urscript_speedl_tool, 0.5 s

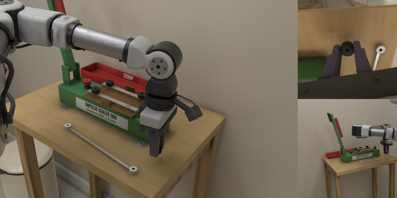R 41 446 553, 0 100 0, -42 0 -91, 23. Base. Camera 487, 2 49 87, 100 -5 0

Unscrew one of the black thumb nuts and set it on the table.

speedl(in_tool([-0.001, 0.000, 0.043, 0.00, 0.00, 0.34]), a=5)
rq_move(254)
set_base([0.000, 0.000, 0.000])
